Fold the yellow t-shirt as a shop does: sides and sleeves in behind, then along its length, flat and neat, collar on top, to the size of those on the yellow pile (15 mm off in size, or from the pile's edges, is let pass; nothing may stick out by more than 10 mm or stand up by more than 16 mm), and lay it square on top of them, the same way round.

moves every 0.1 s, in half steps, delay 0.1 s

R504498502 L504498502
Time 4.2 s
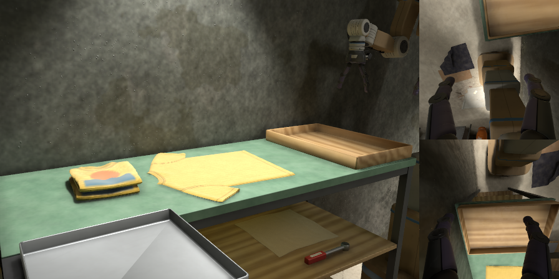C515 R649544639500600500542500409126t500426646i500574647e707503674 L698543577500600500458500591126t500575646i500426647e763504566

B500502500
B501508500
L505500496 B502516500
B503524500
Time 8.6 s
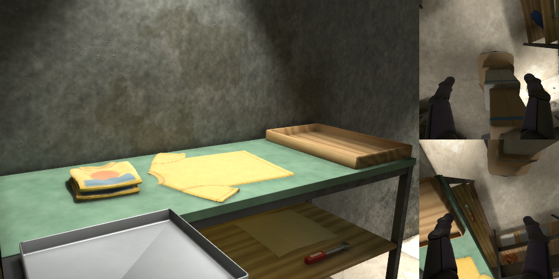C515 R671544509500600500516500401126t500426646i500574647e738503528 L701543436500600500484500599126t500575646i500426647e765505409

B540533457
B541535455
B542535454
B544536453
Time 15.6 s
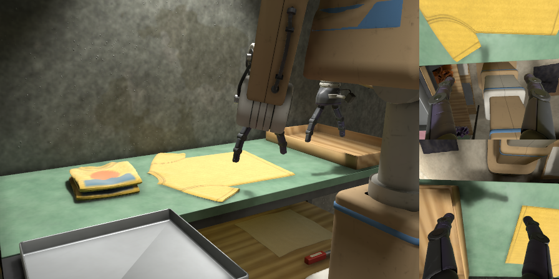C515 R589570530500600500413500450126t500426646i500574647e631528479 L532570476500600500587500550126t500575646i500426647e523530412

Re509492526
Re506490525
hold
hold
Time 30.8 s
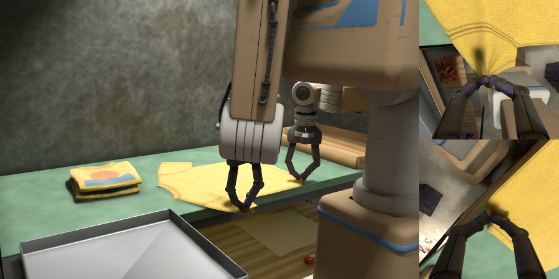C515 R565593500500600500404500527000t500494646i500510646e621532461 L520592449500600500587500549000t500508646i500492647e514535383

R508498484498498501500 L510498480
R506498488 L508498487
R504498492 L506498491
hold
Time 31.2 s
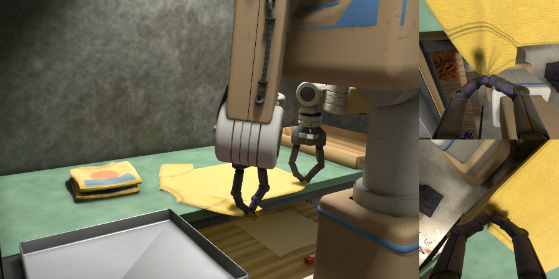C515 R567593496500600500403500526000t500494646i500510646e624533458 L522592445500600500587500550000t500508646i500492647e513535379

hold
hold
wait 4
Re488498507
hold
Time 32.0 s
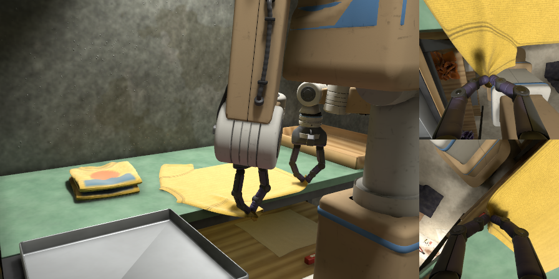C515 R567593496500600500403500526000t500494646i500510646e624533458 L522592445500600500587500550000t500508646i500492647e513535379

R502498496502500499500e484496509
Re481494511
hold
R502496499500502497500e487496509 L502494499500498500500
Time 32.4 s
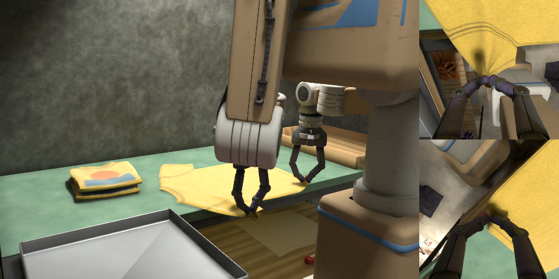C515 R567593496499600500404500526000t500494646i500510646e621532460 L522592445500600500587500550000t500508646i500492647e513535379

R502494499500508497500e489496508 L502486499
R499492498502512499500 L500482500
R500492500502512499500e496502498 L500480500501500502500
R500492500500512500500e495504494 L500478503
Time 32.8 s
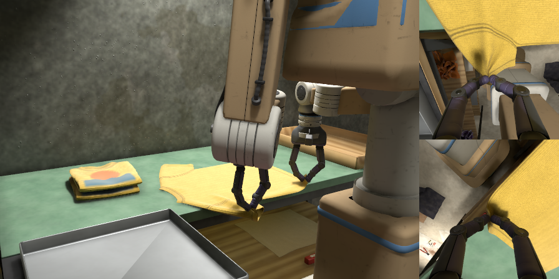C515 R567592496501600500405500531000t500494646i500510646e620531461 L522590445500600500586500551000t500508646i500493647e512535379

R502492499500514500500e494504492 L498478504503500500500
R500492500500516500500e515508497 L496476505
R501492502500518500500e522512489 L496474508501500502500
R501492502500518500500e512510486 L495474511501500502500
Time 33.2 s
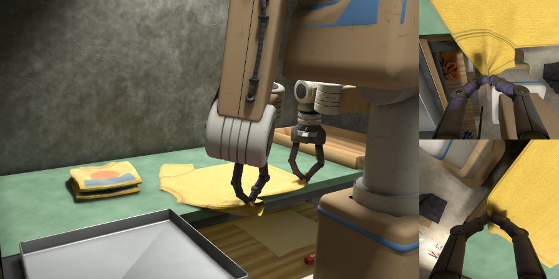C515 R567591496501600500409501541000t500494646i500510646e621532461 L522586446499600502586500551000t500508646i500493647e510535380

R498490504501518502500e468492496 L494474512
R497492502500520503500 L491476514501500502500
R501492502500524503500 L490476520
R500492503500524503500 L488476521503500500500
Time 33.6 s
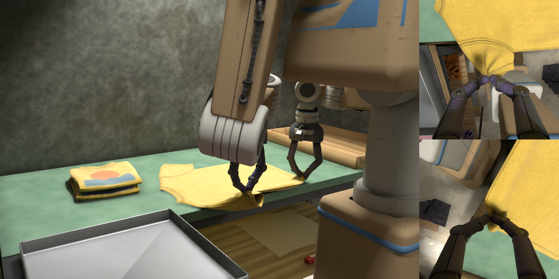C515 R566590497502600501414501552000t500494646i500510646e620532460 L520581449498600503586500551000t500508646i500493646e508535384

R496490505498522501500 L487476522504500502500
R495492506498522501500 L486478525
R496494508498522501500 L486480528503500500500
R496494508500522500500 L482482530504500502500
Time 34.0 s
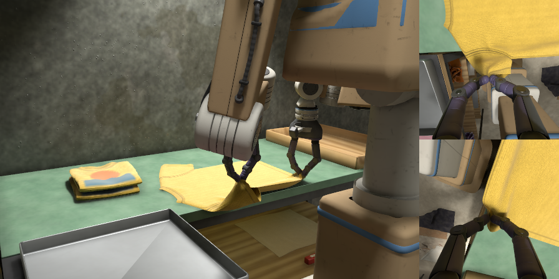C515 R565589499501600500425500566000t500494646i500510646e618531461 L517576454497600504586500550000t500508646i500493646e507534388

R494494509500522500500 L481484531
R494494509500522500500 L481486531504500502500
R494494509501524502500 L480488534
R494496509501524502500 L478492538504500502500
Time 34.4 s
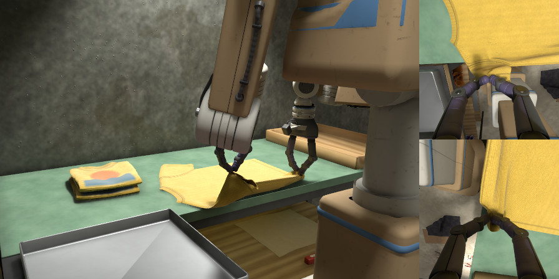C515 R564588501501600500437501578000t500494646i500510646e617530462 L513573461496600506586500550000t500507646i500492647e507533394

R494496509502522499500 L479496535504500502500
R494498509502522499500 L479498535504500502500i500536474
R494498509500522500500 L480502534504500502500
R494498509500522500500 L482502533504500502500t500476484i500537473
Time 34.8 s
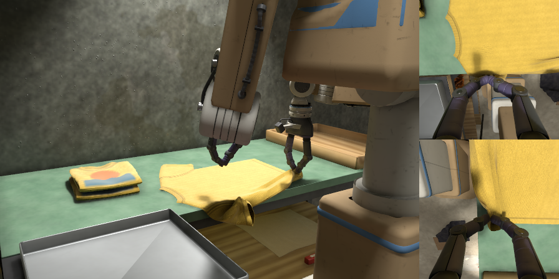C515 R562588503501600500452500588000t500494646i500510646e616530464 L507573469495600508586500550000t500504644i500495646e507531400

R494498509501522502500 L481506531504500502500
R494500509501522502500 L481508531504500502500
R496502508500522500500 L482510530504500502500t500477485i500535474
R496502508500520500500 L486512528t500483490i500527482
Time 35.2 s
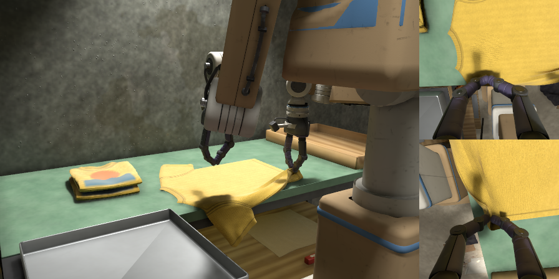C515 R560588505500600500467500594000t500494646i500510646e615529466 L503575477494599510586500550000t500504644i500494646e509530406

R496502508501520502500 L486514525504500502500t500490494i500519489
R496502505501520502500 L487516522t500497497i500509495
R498502504502520499500 L489514518504500502500t500502500i500501499
R498502504502518499500 L490514517t500501499i500500499
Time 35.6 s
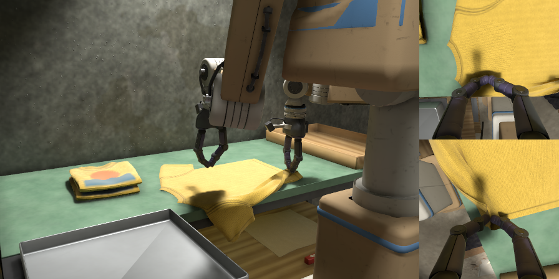C515 R559589507500600500482500598000t500494646i500509646e614528468 L499579483494599511586500551000t500505645i500494646e511528410

R498502504500518500500 L492516516502500503500
R498502504500516500500 L492518513502500503500
R498502501501516502500 L493516510t500497499i500505498
R498500501501514502500 L495514506503500500500t500505501i500497501
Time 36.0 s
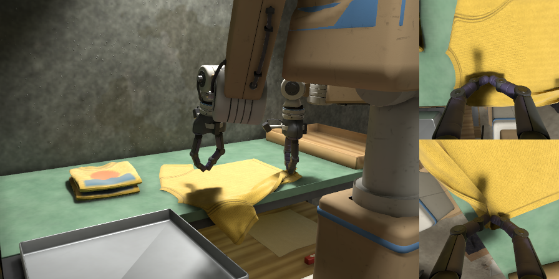C515 R559590509501600500495500600000t500494646i500509646e613527469 L497583487492599513586501551000t500507644i500493646e512526413

R500502500500514500500 L496514505503500500500t500503502i500499502
R500502500500512500500 L498514504t500502501e497498502
R500500500500510500500 L498512504503500500500i500502501
R500498500500506500500 Lt500498500
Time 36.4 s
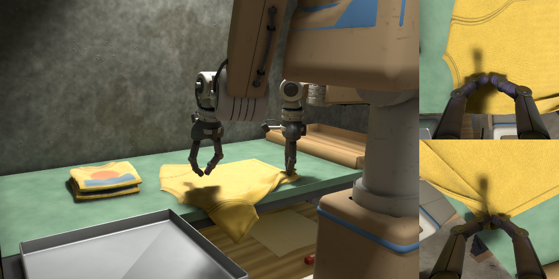C515 R558591509501600500506500600000t500494646i500509646e613527469 L496587489492599514586500550002t500510646i500491647e512526414

R500498497 L500500500i500503499
L502498499501500502500t500498500
Lt500497500
Lt500494497i500512494
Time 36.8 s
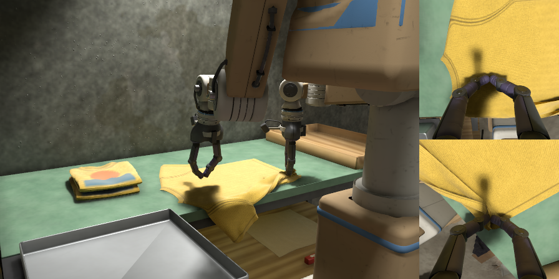C515 R558592509501600500508500600000t500494646i500509646e613527469 L496588489491599515586500551000t500508646i500493647e512526414

Lt500484491i500527484
Lt500488493i500522488
Lt500495498i500511495
L500496497t500501500i500503499
hold
Lt500500499
hold
Lt500501500i500501499
Lt500511501i500489501
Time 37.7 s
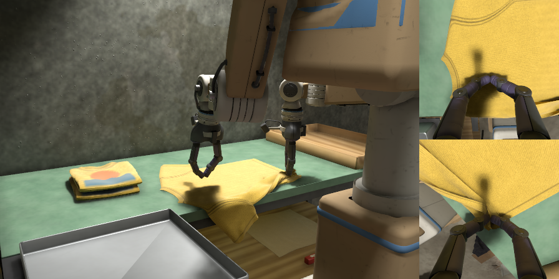C515 R558592509501600500508500600000t500494646i500509646e613527469 L496588489491599515586500551000t500509645i500495646e512526414

R502496499501496502500 Lt500524501i500472501
R503494498501492502500 L499498498t500528501i500467501
R503494498500488500500 L498498497501500502500t500520500
R505494496500486500500 Li500487499
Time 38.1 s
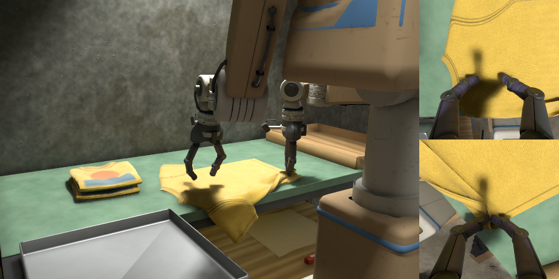C515 R558591509500600500504500600000t500494646i500509646e613527469 L495588489491598515586500551049t500535646i500469648e512526414

R504492495500482500500 L499496496503500500500t500502499
R504492492500478500500 L499496496503500500500
R506492491500476500500 L499498496504500502500
R507492490500474500500 L499498496i500501500
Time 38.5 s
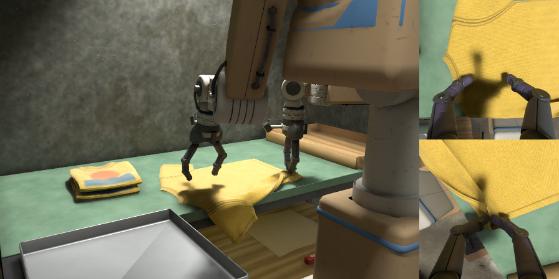C515 R559590508500600500489500599000t500494646i500509646e614528468 L495588489490598517586500551061t500539646i500461647e512527412

R509492489500472500500 L496498495504500502500
R508492487500472500500 L496500495504500502500t500499501
R509492486500470500500 L496500495504500502500
R511494482499468498500 L496500495504500502500
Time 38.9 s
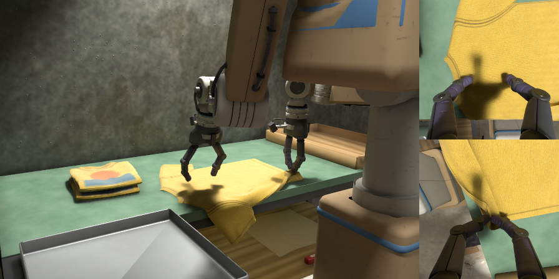C515 R560589506500600501469499595000t500494646i500509646e615529467 L494588488489598519586500550060t500539646i500462647e512528410

R511496482499466498500e499500496 L498500494504500502500
R511496482500466500500e499500496 L499500496504500502500
R513498483500466500500 L498502497504500502500
R511500482500466500500 L496502495504500502500
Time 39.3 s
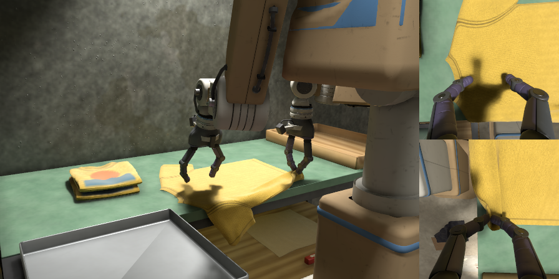C515 R563589502500600501446499584000t500494646i500509646e616530464 L494589488488597522586500551060t500538646i500462647e512529408

R510500483500466500500 L496502495504500502500
R510502483499466498500 L498504494504500502500
R511504485497468500500 L498504494504500502500
R509504486498468501500 L496504495504500502500
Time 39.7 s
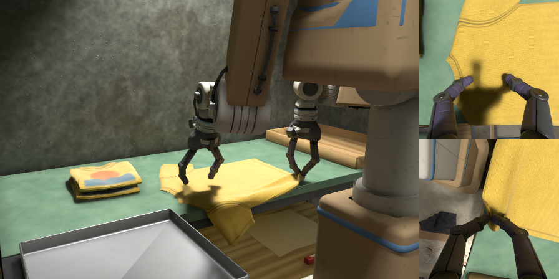C515 R565589499500600500426500567000t500494646i500509646e617531462 L493590487486596525586500550060t500538646i500462647e512530406

R508504487500470500500 L496504495502500503500
R507506490500472500500 L499506496502502503500
R507506492500472500500 L499506496504502502500
R505506494500474500500 L499506496504500502500
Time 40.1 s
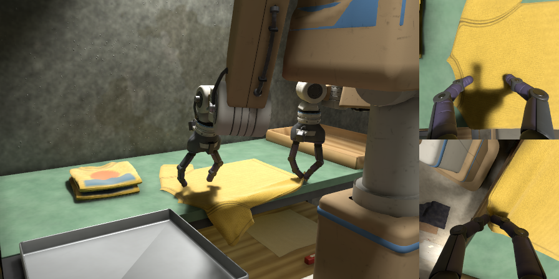C515 R567591497500600500413500549000t500494646i500509646e619531460 L492592486485595527587500550060t500538646i500462647e512530404

R504504495500478500500 L498504497
R505504496500480500500 L498504497503500500500
R503502498500482500500 L499506496503500500500
R500502497500486500500 L500504497
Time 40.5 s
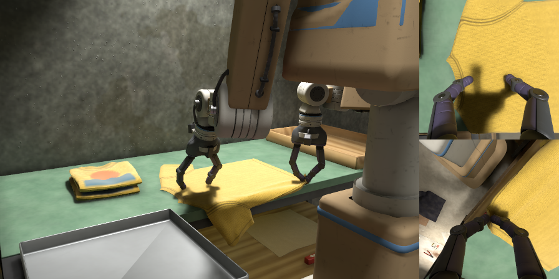C515 R567593496500600500406500534000t500494646i500509646e619531461 L491593486484594529587500550060t500538646i500462647e513531403

R500502497500490500500 L500502497501500502500
R502500499500492500500 L500500497
L500500497
R500498497500498500500
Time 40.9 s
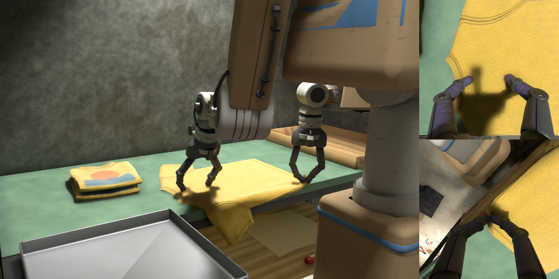C515 R567593496500600500404500527000t500494646i500509646e619531462 L491594486483594529587500550060t500538646i500462647e513531402

hold
hold
R502496499
hold
Lt500501499
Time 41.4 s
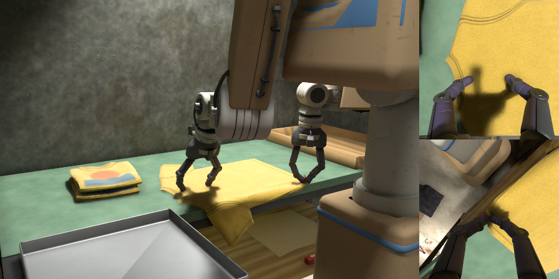C515 R567593496500600500403500526000t500494646i500509646e619531462 L491595486483594529587500550060t500538646i500462647e513531402

hold
hold
hold
hold
R502498499
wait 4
L502498499
L502500499
L502500499
L500500497
L500500500t500500501
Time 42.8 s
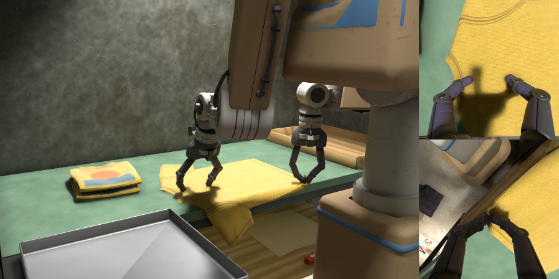C515 R567593496500600500403500526000t500494646i500509646e619531462 L491595486483594529587500550061t500539645i500462647e513531402

R502498499500502500500 L500500503500502500500
R502498499500504500500 L500500507502504499500t500499501
R502498499500504500500 L498500511502504499500
R500496497500506500500 L499500516500506500500
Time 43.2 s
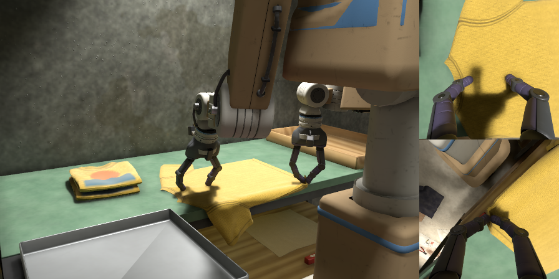C515 R567593496500600500404500528000t500494646i500509646e619531462 L491595487484594530587499549060t500538646i500462647e513531403

R500496497500508500500 L499500518500508500500
R500498500500508500500 L498502521500510500500
R502498499500508500500 L499500523500510500500t500501500
R502498499500510500500 L500500524500510500500
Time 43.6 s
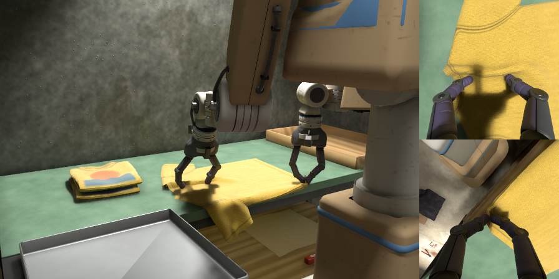C515 R567593496500600500406500533000t500494646i500509646e619531462 L490595492485594531590500543059t500538646i500462647e513529407

R500498497501512502500 L500500527500510500500
R500496497501510502500 L500500527500512500500
R502496499500510500500 L503500528500512500500
R500498500500510500500 L502500526501512502500t500501499
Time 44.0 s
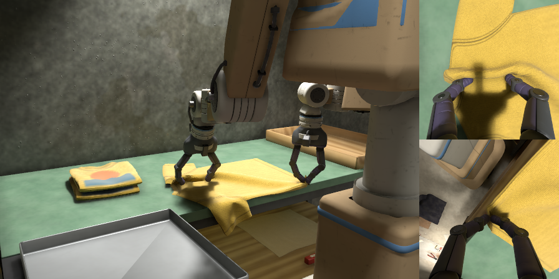C515 R567593496500600500409500541000t500494646i500509646e620532461 L490595498488594531593500536060t500538646i500462647e512526413

R500498500502510499500 L502500526501510502500
R502498499502510499500 L503500525500510500500
R502496499500510500500 L503500525502510499500t500501500
R502498499500510500500 L504500522502510499500
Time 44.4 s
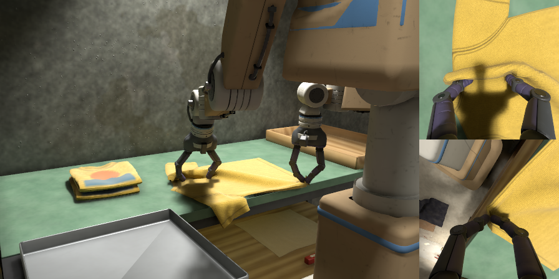C515 R567593496500600500412500547000t500494646i500509646e620532461 L491595504490594532596500529060t500539645i500462646e510522420

R500498497500508500500 L504500519500508500500t500501501
R500498497500506500500 L505500514500508500500
R502496499500506500500 L505500511
L503500508502504499500
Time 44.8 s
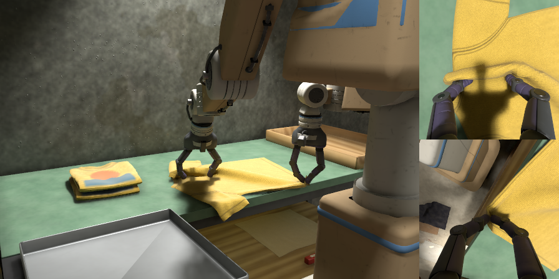C515 R567593496500600500415500552000t500494646i500509646e620532461 L491595508492594533597500523060t500539646i500462646e509518425

R500498497500502500500 L502500503
L500500500500502500500
hold
hold
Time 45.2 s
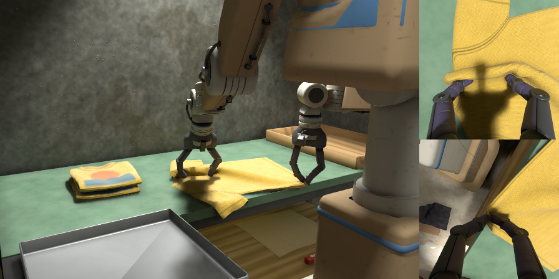C515 R567593496501600500416500554000t500494646i500509646e620532461 L491595509492594533598500522060t500539646i500462646e509516427

L502500496
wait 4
Lt500500501
hold
hold
hold
Lt500500499
hold
Li500501500
hold
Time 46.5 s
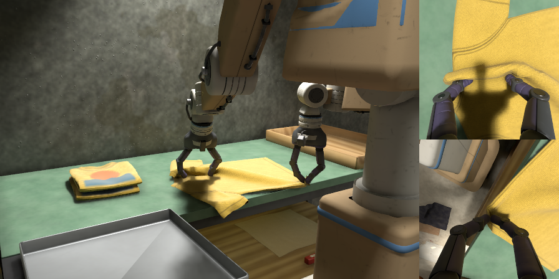C515 R567593496501600500416500554000t500494646i500510646e620532461 L491595509493594533598500522060t500539646i500462647e509516427

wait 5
Lt500500501
hold
hold
hold
hold
Li500502501
hold
Lt500501500
hold
Li500501500
hold
hold
hold
Lt500500499
hold
hold
Li500501500
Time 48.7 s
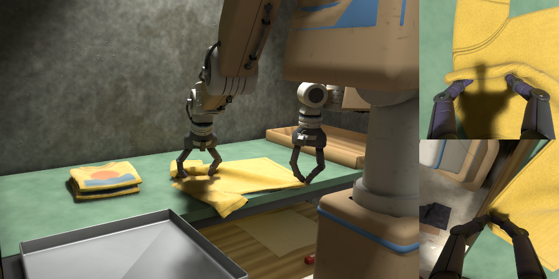C515 R567593496501600500416500554000t500494646i500510646e620532461 L491595509492594533598500522060t500539645i500462647e509516427

hold
hold
Lt500500501i500501500
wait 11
Lt500499500
Li500500499
hold
hold
Li500500501
Li500500501
hold
Lt500501500
hold
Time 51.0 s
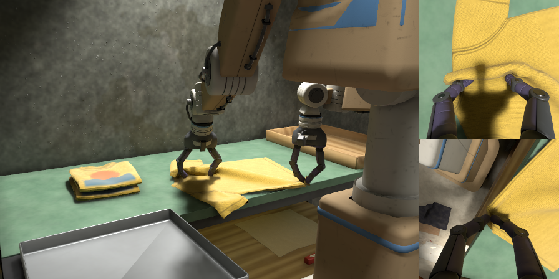C515 R567593496501600500416500554000t500494646i500510646e620532461 L492595509493594533598500522059t500538646i500462646e509516427

hold
hold
hold
hold
Li500499500
Li500499501
hold
Li500498501
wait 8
Li500497500
hold
hold
hold
hold
hold
Lt500501501
hold
hold
hold
hold
hold
Lt500501500
Li500499501
hold
Lt500502500
hold
Lt500501499i500499500
Lt500497500i500503500
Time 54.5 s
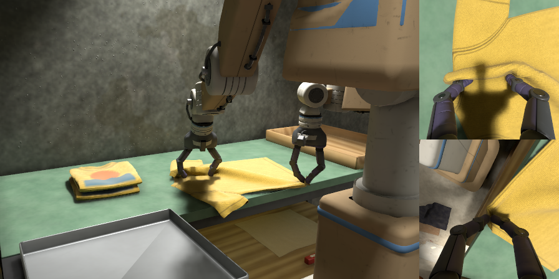C515 R567593496501600500416500554000t500494646i500510646e620532461 L491595509492594533598500522061t500539646i500462647e509516427

Rt500520487i500470481 L501498494t500495500i500505500
Rt500497497i500495495 L502492489
Rt500477500i500518500 Lt500491499i500513498
Rt500473501i500525501e505502496 Lt500480495i500529492
Rt500475501i500526502 Lt500476493i500534488
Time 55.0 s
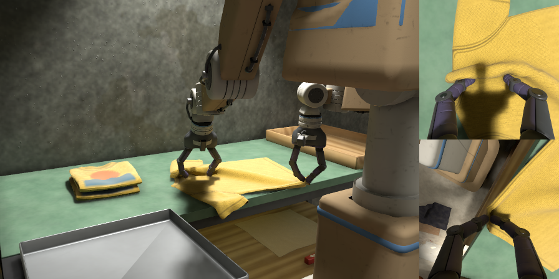C515 R567593496501600500416500554006t500488644i500510644e620532461 L492594508493594533598500522049t500533646i500468647e509518425

R502498499t500490500i500513501e506502495 L502494496t500485496i500519494
Rt500498500i500504500 L503488490t500496501i500503501
L503480480i500494506
L505476476t500503503i500493505
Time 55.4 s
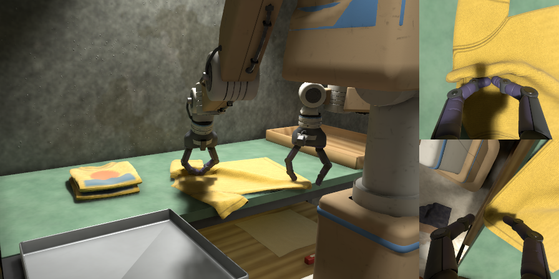C515 R567593496501600500416501554052t500466646i500534646e622533459 L492593507493594533598500522002t500513642i500494640e510520422

L504478475500502500500t500516503i500478505
L504480472500510507500t500520503i500476504e492522466
R502496499 L504488482501512509500t500516502
L501496492
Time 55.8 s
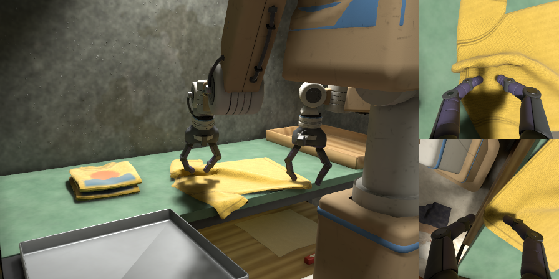C515 R567593496501600500416500554051t500466646i500534646e622533459 L493589503492594534598502519033t500526645i500477646e510524416

hold
hold
R502496499501500502500 L502496496501506504500
R503492498502500503500 L503494490504518512500
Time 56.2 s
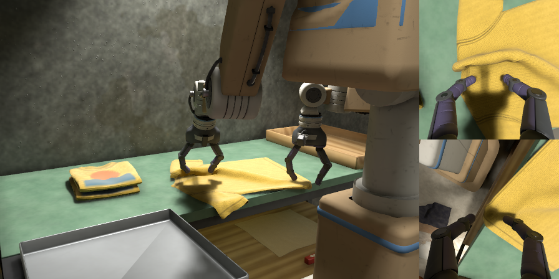C515 R567593496501600500416500554051t500466646i500534646e622533459 L493589502491593534599504516050t500534646i500467647e509525415

R504490495502500503500 L505492484505526516500
R505488494504500505500 L508490477505526516500
R506486495504500505500 L508488470503526518500
R506484495504500505500 L509486461503528518500
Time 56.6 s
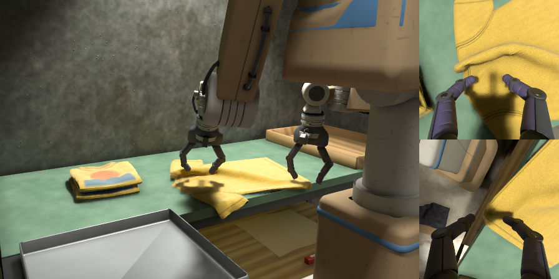C515 R568592495498600502416497554051t500466646i500534646e624533457 L494588499487591539599514500050t500534646i500467647e507528409

R508486494502500503500 L511486457505528516500
R508490494502500503500 L511484455505526516500
R508494494505500506500 L513484451503526518500
R509498496507500512500 L514484448503526518500
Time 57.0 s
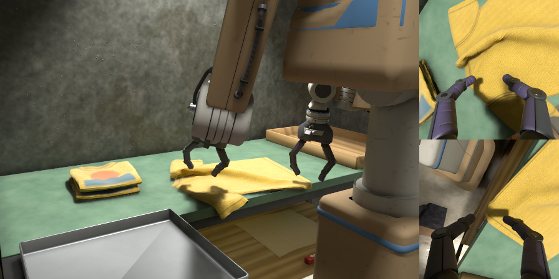C515 R569589495495600504416493554051t500466646i500534646e626534454 L496585491483588544594527481050t500534646i500467647e503532397

R511500495508500514500 L514484448505526516500
R514498495511500515500 L515486449503526515500
R514498495511500515500 L515488449502528516500
R515498494509498516500 L515488452503528518500e443480462
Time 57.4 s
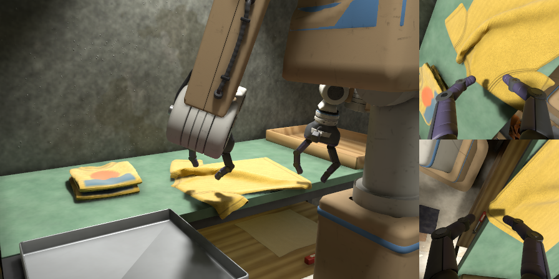C515 R571589494485598510417482553051t500466646i500534646e634536451 L499582479482585550585540464050t500534646i500467647e495532384

R515498494509500516500 L514490455503526518500
R515498494509500516500 L513494461505526516500
R514500495509500516500 L514498465503526515500
R512500493509498516500 L512504466502522513500
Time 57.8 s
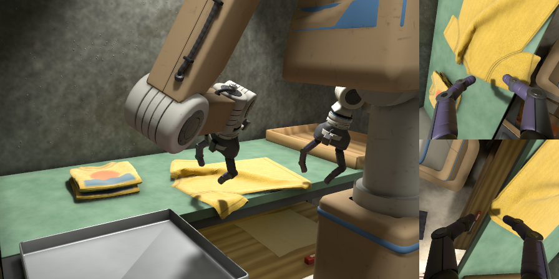C515 R574589493474595517420469551051t500466646i500534646e645536449 L501580470481581556570551449050t500534646i500467647e482526377

R511498495509498516500 L514510465502520513500
R508498494509500516500 L512514466502520513500
R505500494509500516500e558480535 L512520466502520513500
R504504492509500516500e551480532 L512524466502520513500
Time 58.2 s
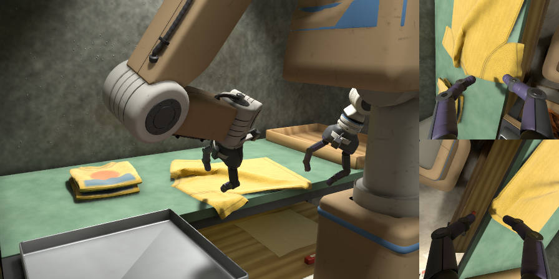C515 R575589492464590523423457548051t500466646i500534646e658533454 L504582463483578560555558440050t500534646i500467647e477523375

R502508493509500516500e537484517 L511526467503520515500
R502512493511500515500e529488506 L511528467505520514500
R502514493511500515500 L510528470504520512500
R504514495509500516500 L512528472502520513500
